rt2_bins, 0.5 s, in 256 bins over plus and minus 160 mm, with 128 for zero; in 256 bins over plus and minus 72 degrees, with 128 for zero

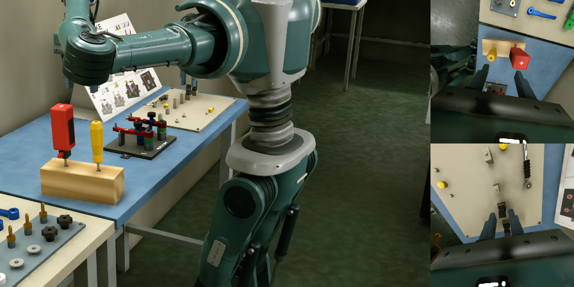R 493 -407 62, 0 0 -100, 99 16 0, 27. L 312 330 274, 0 0 -100, 99 17 0, 56. Base. Camera -663 1384 734, 46 -80 -39, -86 -52 4

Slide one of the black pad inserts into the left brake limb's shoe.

0 128 128 126 128 128 128 255 128 128 128 128 128 128 126 128 128 128
